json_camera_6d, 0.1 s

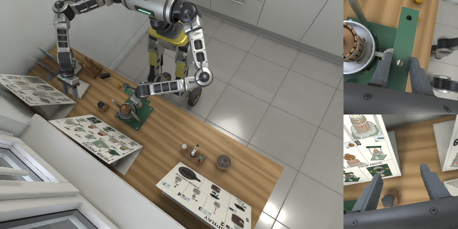R -560 -112 1087, -18 76 62, -85 -43 29, 62. L -208 -110 1140, -36 2 93, 54 -81 23, 30. Base. Camera 1128, -13 -35 -93
{"right": {"position": [-0.560, -0.112, 1.087], "rotation": [-0.488, 0.480, -0.729, -0.854, -0.434, 0.286], "gripper": 0.062}, "left": {"position": [-0.208, -0.110, 1.140], "rotation": [-0.759, -0.586, -0.282, 0.541, -0.810, 0.227], "gripper": 0.030}, "base": [0.000, 0.000, 0.000]}

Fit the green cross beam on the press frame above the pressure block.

{"right": {"position": [-0.560, -0.112, 1.087], "rotation": [-0.488, 0.480, -0.729, -0.854, -0.434, 0.286], "gripper": 0.062}, "left": {"position": [-0.226, -0.095, 1.098], "rotation": [-0.757, -0.589, -0.282, 0.545, -0.808, 0.226], "gripper": 0.020}, "base": [0.000, 0.000, 0.000]}
